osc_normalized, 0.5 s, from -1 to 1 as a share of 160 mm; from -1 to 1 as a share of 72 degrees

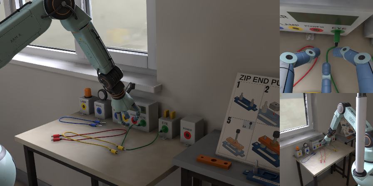R 613 -26 75, 47 11 -87, -28 -92 -27, 29, tips 0 -22 147, 19 11 147, -20 12 147. Base. Camera -389 -1087 653, 68 67 -30, 70 -72 -3

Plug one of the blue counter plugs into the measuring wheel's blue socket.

[-0.096, 0.306, 0.084, -0.245, -0.060, 0.712, 0.60, 0.000, 0.000, 0.000, 0.000, 0.000, 0.000, 0.000, 0.000, 0.000, 0.000, 0.000, 0.000]
